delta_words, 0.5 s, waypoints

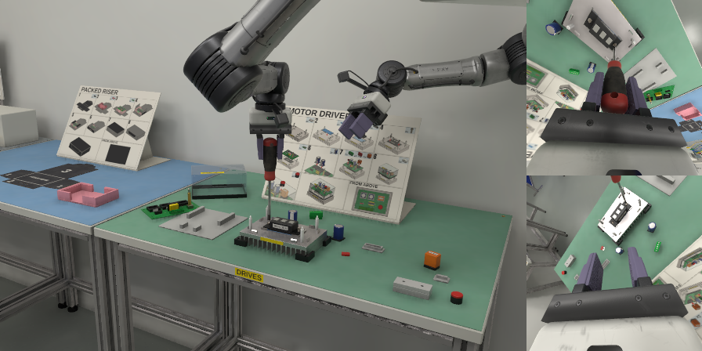R 222 242 1242, -59 69 -41, -36 23 90, 42. L 19 281 1162, 1 100 0, -100 1 -5, 33. Base. Camera 1349, 0 28 96, 100 -1 0

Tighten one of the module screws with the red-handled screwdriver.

R right 0 L left 1 down 1 ccw 65 close 13 B500500500
